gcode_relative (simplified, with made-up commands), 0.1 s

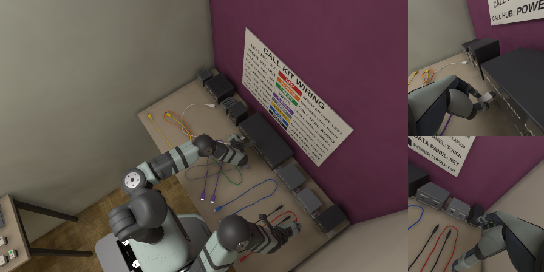R 483 -215 208, 8 20 -98, 94 -34 0, 81, tips 13 -10 103, 18 89 104, 3 90 105, -11 90 102. L 610 262 51, 52 3 -86, 6 -100 0, 5, tips 16 -26 105, 13 -50 106, 5 -38 53, -9 -36 47. Base. Camera 222 -199 1411, 16 39 -91, 84 -54 -9

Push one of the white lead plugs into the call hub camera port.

T2 G91 G1 X2.6 Y0.1 Z0.0 A0.0 B0.0 C0.0 S0.0
T2 M100 (thumb) -1.0 0.7 -0.9
